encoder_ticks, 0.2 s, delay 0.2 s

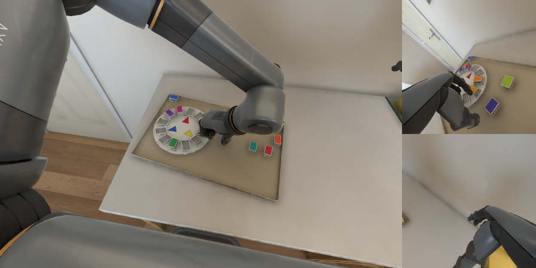R joints 2 88 21 118 81 -78 28, 518 -419 1025, 0 0 -100, 100 0 0, 96, tips 17 -13 122, 29 106 123, 6 107 125, -18 107 121. L joints 120 30 -111 105 -83 85 -30, 420 16 844, 0 0 -100, -50 -87 0, 27, tips 17 -17 124, 26 -76 125, 6 -44 75, -13 -40 67. Torso joints 532. Camera 121 11 1276, 57 10 -82, 17 -99 0
2068,3050,2286,3389,2974,1157,2371,96,17,-13,122,29,106,123,6,107,125,-18,107,121,3413,2385,790,3241,1102,3018,1703,27,17,-17,124,26,-76,125,6,-44,75,-13,-40,67,532

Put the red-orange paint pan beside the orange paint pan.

2067,3049,2287,3389,2974,1157,2370,96,17,-13,122,29,106,124,6,107,125,-18,107,121,3415,2258,857,3117,998,2942,1460,27,17,-17,123,27,-76,125,6,-44,75,-13,-40,67,532
